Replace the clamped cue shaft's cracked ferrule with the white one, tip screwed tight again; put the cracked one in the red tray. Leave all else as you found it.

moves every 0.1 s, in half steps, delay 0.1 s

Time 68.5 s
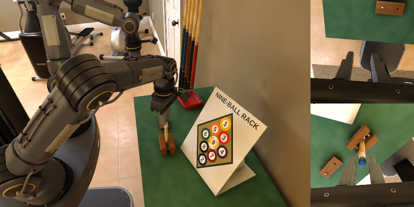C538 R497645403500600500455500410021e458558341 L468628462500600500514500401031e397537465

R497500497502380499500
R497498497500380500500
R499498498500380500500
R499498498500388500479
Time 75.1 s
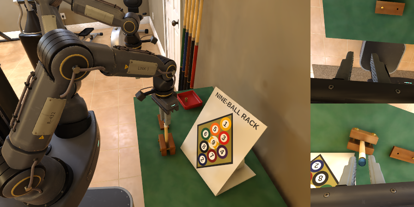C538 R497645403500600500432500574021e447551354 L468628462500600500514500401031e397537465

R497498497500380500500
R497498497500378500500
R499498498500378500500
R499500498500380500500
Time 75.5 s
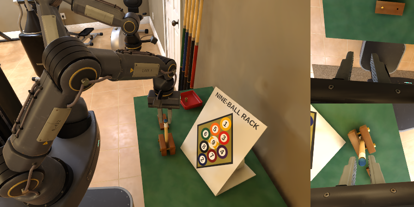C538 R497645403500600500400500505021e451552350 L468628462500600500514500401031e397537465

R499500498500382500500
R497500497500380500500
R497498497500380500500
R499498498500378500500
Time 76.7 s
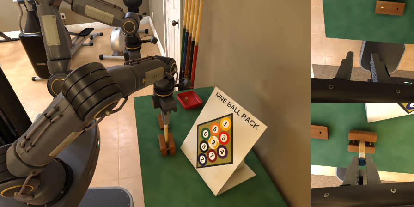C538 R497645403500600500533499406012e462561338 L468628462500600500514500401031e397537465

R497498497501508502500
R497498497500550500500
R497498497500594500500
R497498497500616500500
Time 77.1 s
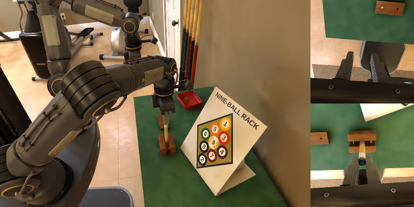C538 R497645403500600500510500400012e461560339 L468628462500600500514500401031e397537465

R497498497500622500500
R499498498500622500500
R499498498500622500500
R499498498500622500500
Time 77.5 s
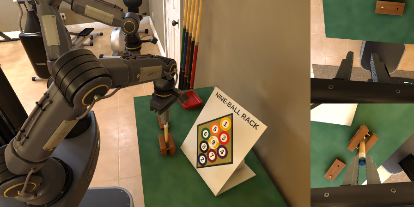C538 R497645403500600500421500438012e455555344 L468628462500600500514500401031e397537465

R499498498500620500500
R499498498500620500500
R499498498500624500500
R499498498498622501500
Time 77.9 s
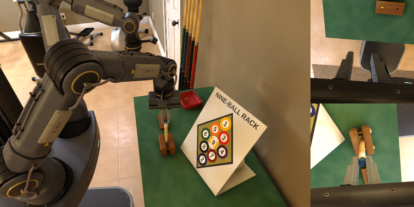C538 R497645403500600501401500511012e452553348 L468628462500600500514500401031e397537465

R499498498498622501500
R499498498500620500500
R499498498499620498500e472490535
R499498498499624498500
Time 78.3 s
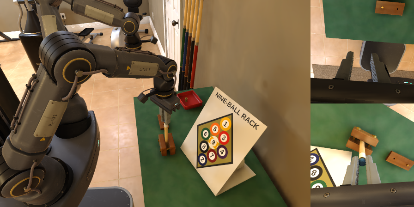C538 R497645403500600500446500584012e447551354 L468628462500600500514500401031e397537465

R499498498500622500500
R499498498500624500500
R499498498499622498500
R499498498499620498500
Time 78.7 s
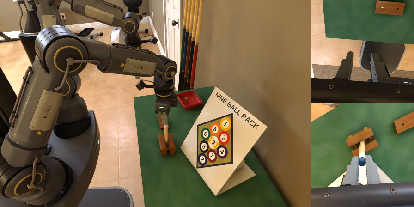C538 R497645403500600500533500594012e442549362 L468628462500600500514500401031e397537465

R499498498500622500500
R499498498500620500500
R499498498500622500500
R497498497499620498500
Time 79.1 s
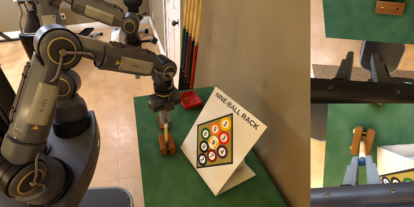C538 R497645403500600500597500523012e436550371 L468628462500600500514500401031e397537465

R497498497499622498500
R497498497500624500500
R497498497500620500500e476518545
R499498498500602500500
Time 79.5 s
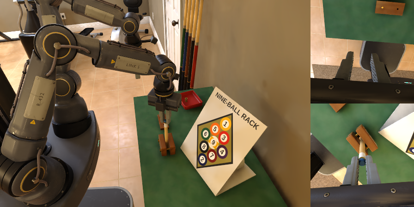C538 R497645403500600500586500448012e432551377 L468628462500600500514500401031e397537465

R499500498500580500500
R497500497500560500500e487516530
R497500497500542500500e484518533
R499500498499520498500
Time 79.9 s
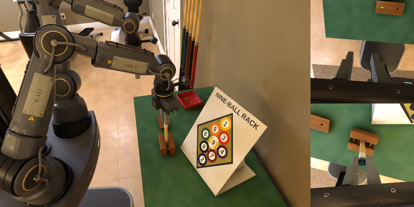C538 R497645403500600501547501412012e428555384 L468628462500600500514500401031e397537465

hold
R499500498500502500500
hold
R499500498500500500518
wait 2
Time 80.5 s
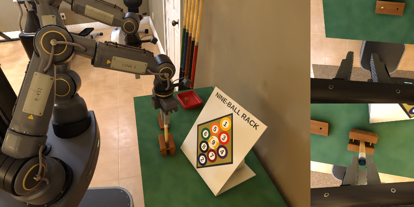C538 R497645403500600500542500409012e427556387 L468628462500600500514500401031e397537465

hold
hold
R497498497
R497494497500498500530
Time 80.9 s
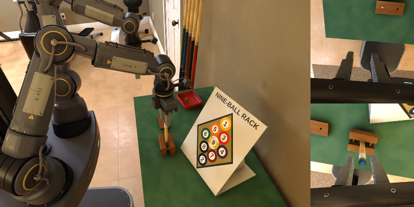C538 R497645403500600500542500409030e427556387 L468628462500600500514500401031e397537465

R497478497500490500500
R497458497500482500500
R493432492500478500500
R488416486500476500500
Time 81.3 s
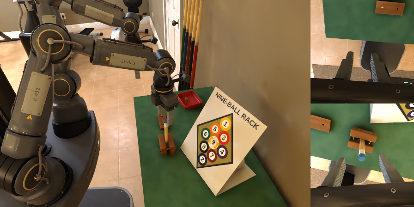C538 R497639403500600500550500413060e426555385 L468628462500600500514500401031e397537465

R482416476500476500500
R478430472500476500500
R480450475500476500500
R487468482500478500500
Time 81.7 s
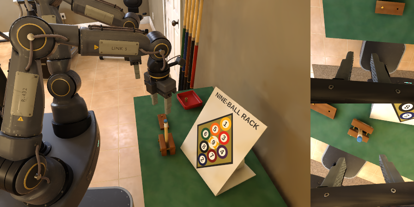C538 R493622398500600500566500425060e420546375 L468628462500600500514500401031e397537465

R492484491
R496494495500496500500
R497500497
hold
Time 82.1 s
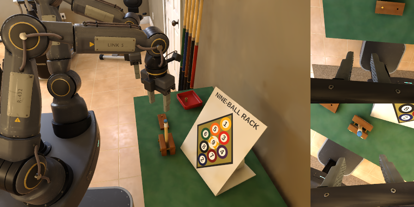C538 R493620397500600500570500429060e419545374 L468628462500600500514500401031e397537465

hold
hold
hold
hold
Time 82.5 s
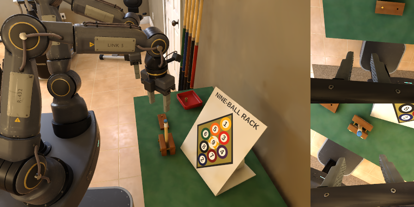C538 R493621397500600500570500429060e419545374 L468628462500600500514500401031e397537465

hold
hold
hold
hold
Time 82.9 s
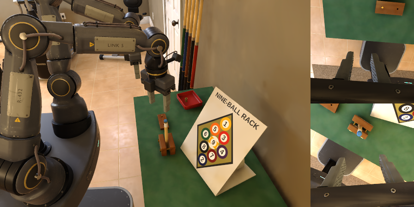C538 R493621397500600500570500429060e419545374 L468628462500600500514500401031e397537465

done
